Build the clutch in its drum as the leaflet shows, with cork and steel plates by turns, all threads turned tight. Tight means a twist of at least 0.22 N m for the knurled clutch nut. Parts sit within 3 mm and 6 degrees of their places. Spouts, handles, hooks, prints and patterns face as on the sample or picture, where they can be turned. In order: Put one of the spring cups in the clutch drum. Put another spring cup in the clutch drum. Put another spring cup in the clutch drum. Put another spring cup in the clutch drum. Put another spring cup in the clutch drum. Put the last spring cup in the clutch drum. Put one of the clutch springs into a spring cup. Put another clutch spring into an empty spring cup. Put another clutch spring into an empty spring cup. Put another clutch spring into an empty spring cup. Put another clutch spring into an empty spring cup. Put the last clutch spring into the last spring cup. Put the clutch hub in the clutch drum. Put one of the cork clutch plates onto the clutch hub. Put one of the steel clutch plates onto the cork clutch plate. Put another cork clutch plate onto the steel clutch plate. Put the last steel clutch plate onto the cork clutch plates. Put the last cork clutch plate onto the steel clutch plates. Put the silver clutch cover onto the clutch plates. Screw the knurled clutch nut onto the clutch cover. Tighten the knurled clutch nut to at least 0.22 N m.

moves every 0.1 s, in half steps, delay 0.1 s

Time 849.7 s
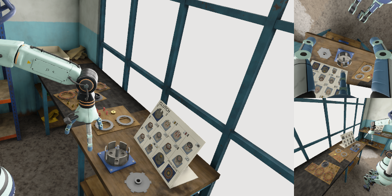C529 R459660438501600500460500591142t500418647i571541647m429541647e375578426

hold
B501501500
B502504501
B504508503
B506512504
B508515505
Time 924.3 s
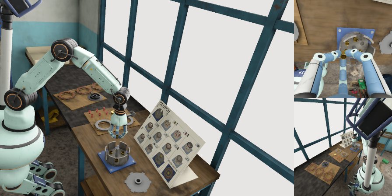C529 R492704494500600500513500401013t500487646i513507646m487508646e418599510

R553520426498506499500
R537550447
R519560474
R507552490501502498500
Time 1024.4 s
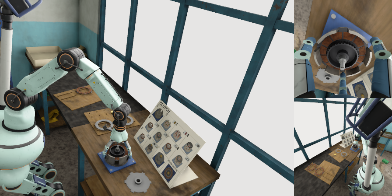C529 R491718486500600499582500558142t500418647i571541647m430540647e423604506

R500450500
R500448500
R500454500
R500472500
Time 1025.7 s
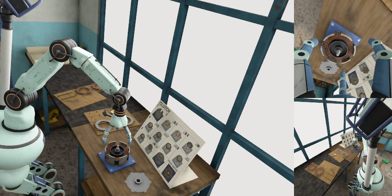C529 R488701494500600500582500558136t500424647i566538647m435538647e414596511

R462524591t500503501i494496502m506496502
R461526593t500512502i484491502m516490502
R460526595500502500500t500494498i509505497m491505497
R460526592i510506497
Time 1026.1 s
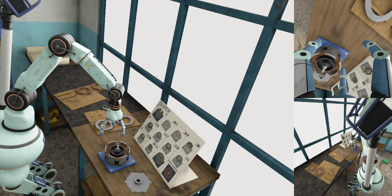C529 R478707517500600500582500557107t500435649i552530650m449529650e408592521

R460526590
R461524593
R461524593502502501500
R462526591
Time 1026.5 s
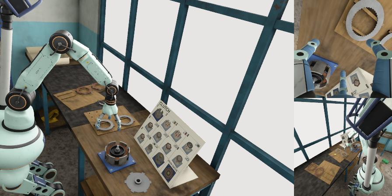C529 R470713538500600500583500556131t500426647i564537647m437536647e406592528

R465528581
R470528572
R479528548
R490526522
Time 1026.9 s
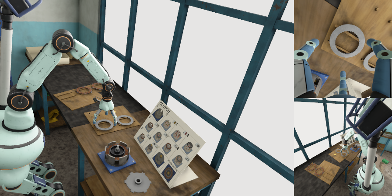C529 R463719555500600500583500556131t500426647i564537647m436537647e406594535

R496516507
hold
hold
hold
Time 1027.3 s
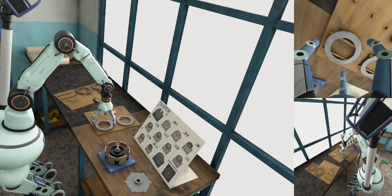C529 R462722556500600500583500556131t500426647i564537647m436537647e407595536

hold
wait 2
R503520499
R503540499
R502542501
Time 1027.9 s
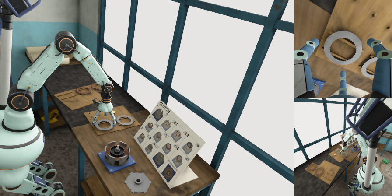C529 R462725556500600500583500555131t500426647i564537647m436537647e408596536

R500532500
R500518500
hold
hold
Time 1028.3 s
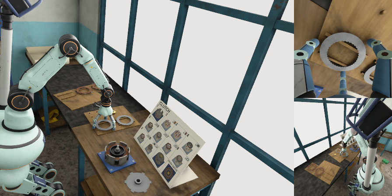C529 R462731556500600500583500555131t500426647i564537647m436537647e412599538

hold
Rt500512500i490495500m510494500
hold
Rt500505500i499500500m501500500
Ri498499501m502499501
Rt500504501i493495502m508496502
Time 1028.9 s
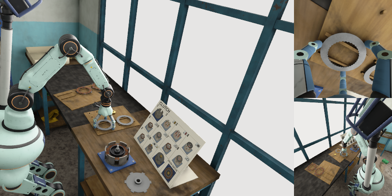C529 R462730556500600500583500556119t500434647i559535647m441534647e412599538

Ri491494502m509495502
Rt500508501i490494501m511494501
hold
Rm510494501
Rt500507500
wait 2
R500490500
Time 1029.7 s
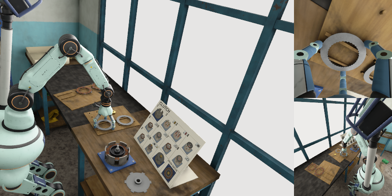C529 R462730556500600500583500556115t500435647i557533647m443533647e412599538

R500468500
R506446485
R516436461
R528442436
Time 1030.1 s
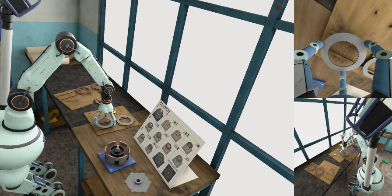C529 R463722554500600500583500556108t500438647i554531648m446531648e408596536

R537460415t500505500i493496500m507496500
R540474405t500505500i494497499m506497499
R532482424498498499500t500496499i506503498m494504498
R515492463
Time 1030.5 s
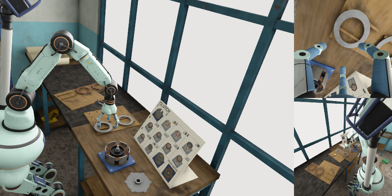C529 R471713534500600501583500556092t500444647i546527647m454526647e407592526

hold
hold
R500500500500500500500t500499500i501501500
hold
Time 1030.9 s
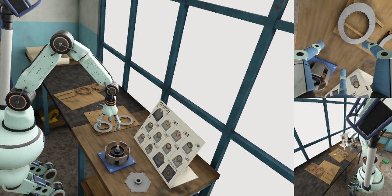C529 R472713533500600500583500556107t500439646i553530646m447531646e407592526

R500498500t500499500i501501500m499501500
R498484504t500488500i511506500m489506500
R495468509t500488500
R480484532500494500500
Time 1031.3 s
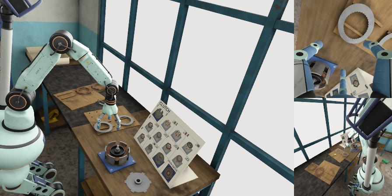C529 R472711534500600500583500556120t500432647i559534647m441534647e406592526

R464518558500486500500
R459538571500482500500
R462546566500482500500
R471546546500488500500
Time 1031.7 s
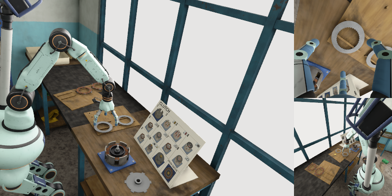C529 R464715546501600500576500565131t500426647i564537647m436537646e404591530

R485538524
R495522509
hold
hold
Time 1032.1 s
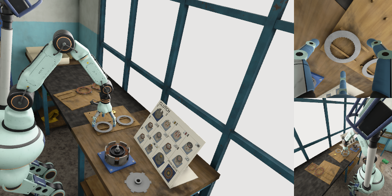C529 R461721551500600500574500567131t500426647i564537647m436537646e406594533

hold
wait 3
R501514498
R501526498
R501532498
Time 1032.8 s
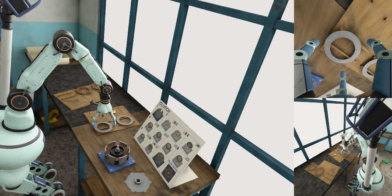C529 R461723550500600500574500567131t500426647i564537647m436537646e408595534

R500532500
R500528500
R500520500
R500512500
